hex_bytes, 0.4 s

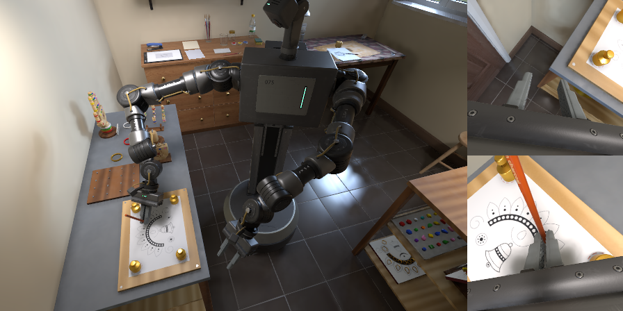R -342 842 483, -16 76 -62, -97 0 26, 5. L -14 783 311, -47 80 -37, -62 0 79, 42. Base. Camera 883, 1 70 71, 100 -1 0

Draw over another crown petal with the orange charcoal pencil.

8297FA86C800800800FFF8008008008008008009E1800800800
